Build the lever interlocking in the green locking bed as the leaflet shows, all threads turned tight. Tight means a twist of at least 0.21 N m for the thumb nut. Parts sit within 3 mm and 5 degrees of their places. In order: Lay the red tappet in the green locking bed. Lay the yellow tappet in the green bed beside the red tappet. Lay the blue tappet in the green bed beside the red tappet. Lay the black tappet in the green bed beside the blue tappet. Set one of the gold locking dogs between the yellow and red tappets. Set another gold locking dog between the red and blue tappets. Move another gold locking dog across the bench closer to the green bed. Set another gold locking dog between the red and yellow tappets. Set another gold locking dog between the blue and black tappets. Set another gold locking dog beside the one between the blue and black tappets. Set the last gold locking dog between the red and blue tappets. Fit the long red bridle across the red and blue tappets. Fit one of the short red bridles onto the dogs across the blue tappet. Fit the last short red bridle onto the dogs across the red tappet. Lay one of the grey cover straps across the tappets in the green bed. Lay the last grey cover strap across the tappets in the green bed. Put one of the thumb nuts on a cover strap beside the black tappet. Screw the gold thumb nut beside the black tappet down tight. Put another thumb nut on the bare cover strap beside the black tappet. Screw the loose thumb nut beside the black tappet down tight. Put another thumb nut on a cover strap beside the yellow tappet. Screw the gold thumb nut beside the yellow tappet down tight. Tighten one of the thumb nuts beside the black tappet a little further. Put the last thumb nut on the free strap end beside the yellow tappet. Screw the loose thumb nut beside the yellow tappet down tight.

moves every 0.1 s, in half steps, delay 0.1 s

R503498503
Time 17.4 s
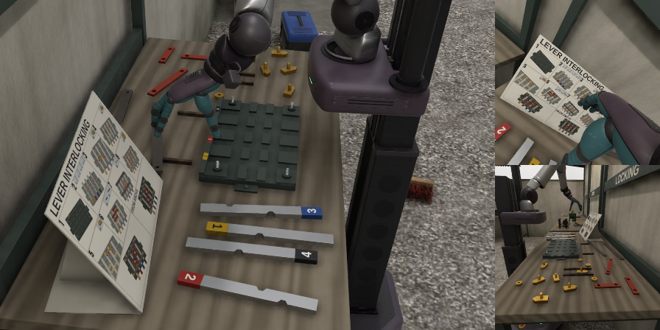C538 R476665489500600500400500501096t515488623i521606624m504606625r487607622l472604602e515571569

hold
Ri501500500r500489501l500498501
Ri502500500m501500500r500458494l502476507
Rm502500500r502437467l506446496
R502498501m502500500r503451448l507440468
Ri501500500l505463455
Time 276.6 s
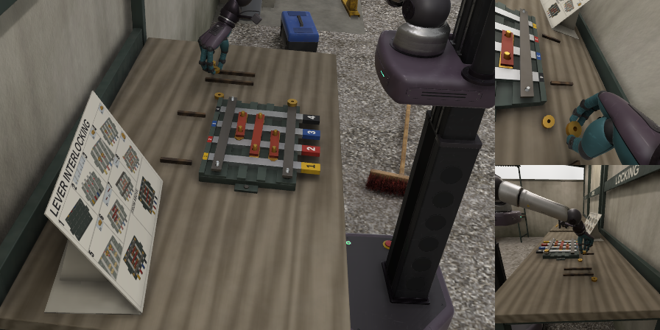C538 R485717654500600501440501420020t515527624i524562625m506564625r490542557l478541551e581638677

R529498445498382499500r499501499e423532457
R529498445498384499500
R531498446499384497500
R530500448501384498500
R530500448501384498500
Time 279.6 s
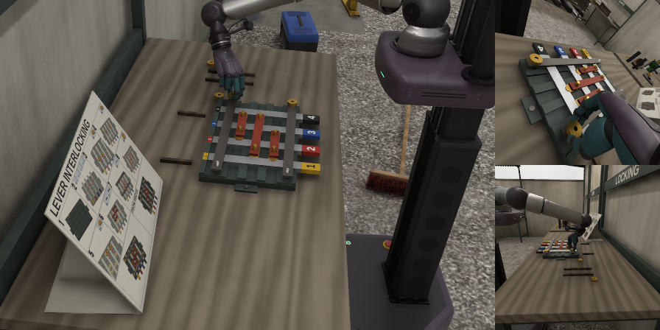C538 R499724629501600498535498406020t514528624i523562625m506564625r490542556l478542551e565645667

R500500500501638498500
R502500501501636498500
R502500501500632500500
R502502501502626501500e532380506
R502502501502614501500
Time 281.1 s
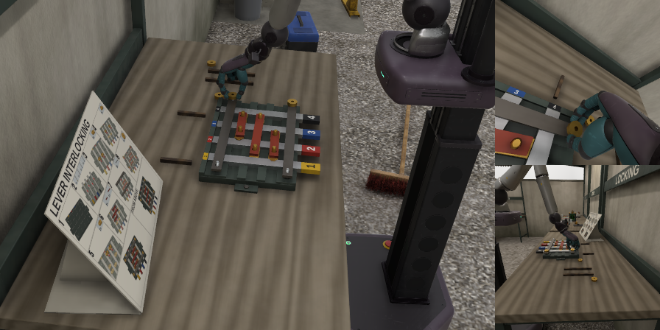C538 R498724629501600497411502545020t516528624i523562625m506564625r490542556l478542551e546587611

R505498502504588500500
R506500501503580499500
R506500501503574499500t500520493i498486495
R503498497500566500500e528656234
R500496496502562501500t497520493m500492497e543682267
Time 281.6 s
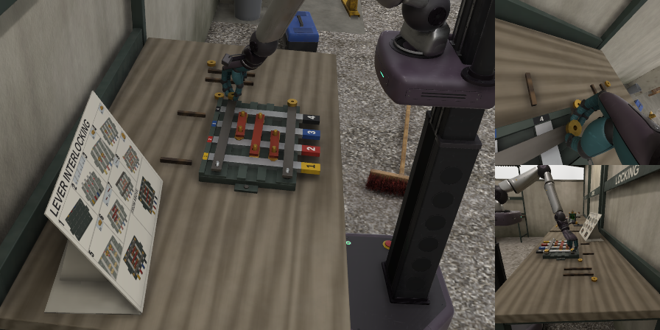C538 R499724629501600498449502586020t519528624i524563626m506563625r490542556l478542551e544602563

R500496496502566501500
R501496498503582499500
R503496499503600499500
R503498499503616499500t502519494m499489496
R503498499503628499500e476598529
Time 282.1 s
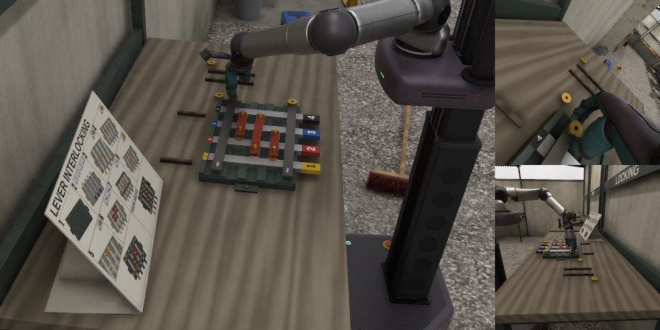C538 R498724629500600498506502600020t514529624i524563625m507566625r490542556l478542551e551636539

R503498499503634499500
R503498497501636498500
R503496497501636498500e431518609
R503496497500636500500
R503496497498636499500
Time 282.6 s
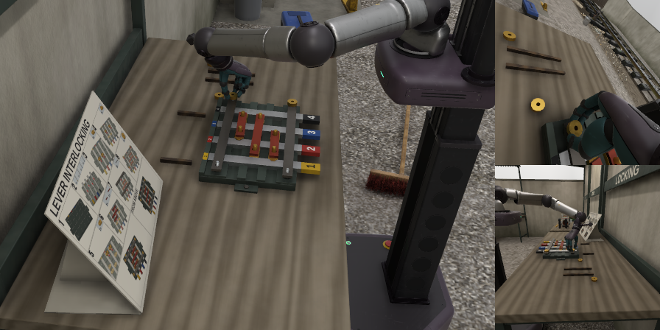C538 R498724629499600501585500553020t515529624i524563625m506565625r490542556l478542551e540645556

R502496496497634501500e448492626
R502496496498602499500
R500496496498560499500
R500496496
hold
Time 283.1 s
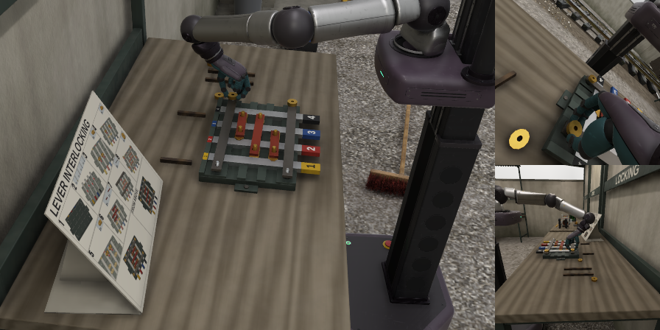C538 R498724629500600501600500492020t516528624i524563625m506564625r490542556l478542551e533644573

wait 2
Rt500512497i498491498m500494498
Rt500502500i500499500m500499500
Rt500498500i500502500m500502500
Rt500497500i500504500m500504500
Rt499493499i500509499m500507499r500499501l500499501
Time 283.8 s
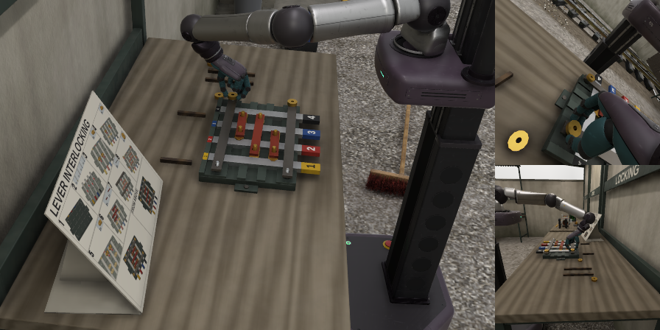C538 R498724629500600501600500491026t516526624i524566626m506567625r490542556l478542551e533644573

Rt499493500i499509499m500506500r500499504l500499504
Rt499497500l500499503
Ri500501500r500499507l501498503
Rl501498503e497490507
Rr500499504l501499503e493474515
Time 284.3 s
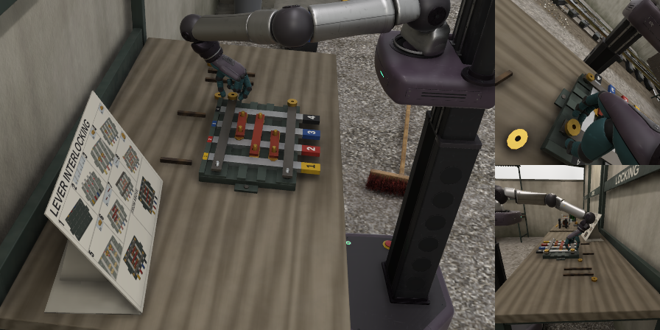C538 R498724629500600501600500491038t515520624i523574625m506573625r490541563l478539555e533644573

Rr500500502e493454521
Rl501500502
hold
R504500502l500500501
hold
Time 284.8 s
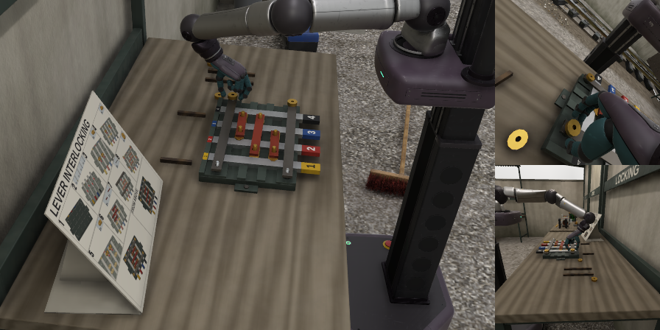C538 R498724629500600501600500491037t515521624i524573625m506573625r490540566l479538559e532637576

R502500501500490500500
R502498501500452500500
R502498501500408500500
R503498499500378500500
R503496499500364500500
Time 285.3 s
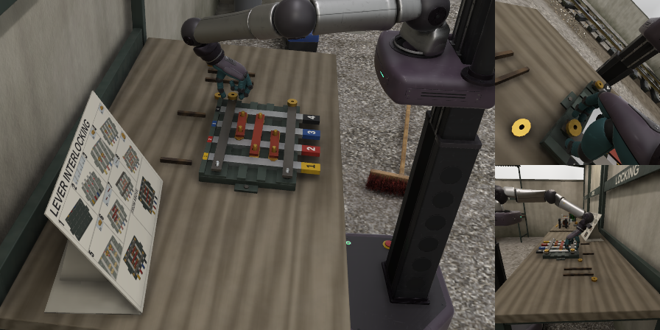C538 R498724629499600500595501530037t515521624i524573625m506573625r490540566l478538559e535637566

R502496501503360499500e536374448
R502496501503358499500e530340487
R498498499500354500500
R497500492500350500500
R500500491500354500500
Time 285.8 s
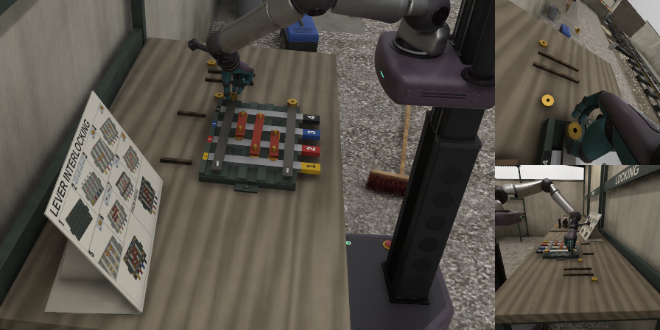C538 R498724630500600500526500596037t515521624i524573625m506573625r490540566l478538559e542613558

R502498495502358501500
R503498499502358501500
R504498502502358501500
R503498499502358501500e481450601
R503498499500358500500e474462620
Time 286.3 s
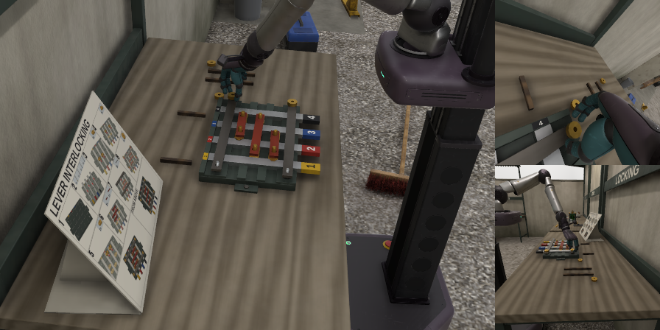C538 R498724630500600501432500573037t515521624i524573625m506573625r490540566l478538559e543600567

R503498497500358500500
R505498498497360501500
R505498498497360501500e476506621
R506498501497360501500
R506498501498358499500
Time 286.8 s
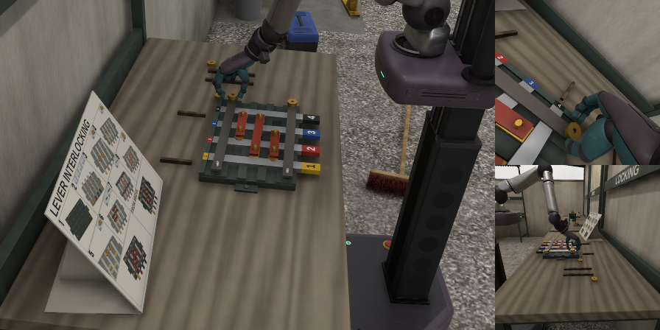C538 R497724629499600502402500482037t515520624i524573625m506573625r490540566l478538559e538599590

R507500503499358497500e475552565
R507500503499358497500e474564548
R507500503499358497500
R506498505499360497500
R506498505499360497500
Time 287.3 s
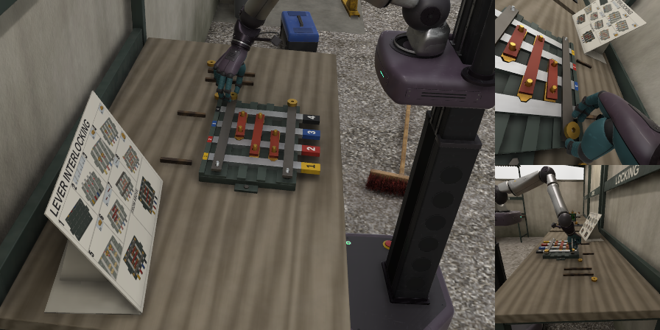C538 R498724628499600501463500407037t515520624i524573625m506573625r490540566l478539559e534610600

R505498504501360498500
R504500502501360498500
R502500501501360498500
R502500501501360498500
R502498501501362498500
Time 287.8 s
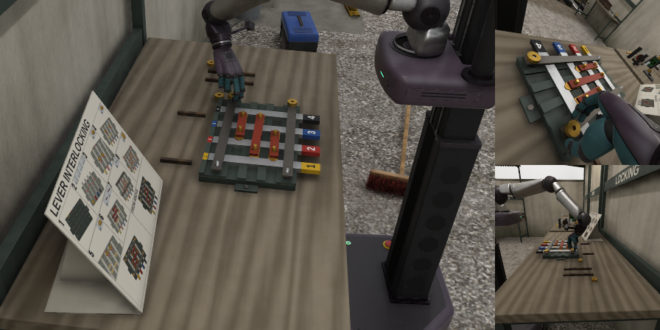C538 R498724629499600500559501419037t515520624i524573625m506573625r490540566l478539559e530622598

R503498499501362498500
R503498499501362498500
R501498498501360498500e513516388
R500498500503360499500e525520362
R500498500502360501500e538530342
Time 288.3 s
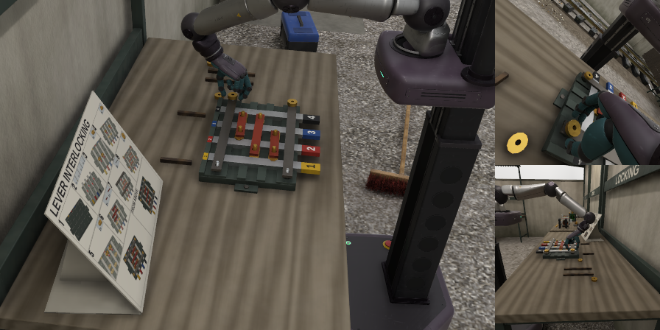C538 R498724629500600500600500506037t515520624i524573625m506573625r490540566l478539559e532627579

R502498501502360501500e554530336
R502496501503370499500e560530352
R502494501503408499500e549522395
R501496503503450499500
hold
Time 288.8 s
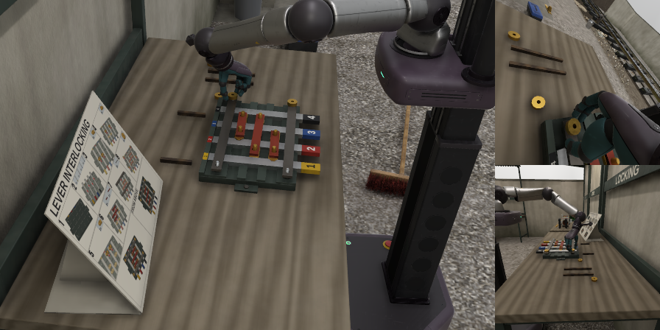C538 R498723629501600500566499575037t515520624i524573625m506573625r490540566l478539559e541632553

R501500503
hold
R504498502m500499500
Rt500504500i500496500m500495500
R503500503499500502500
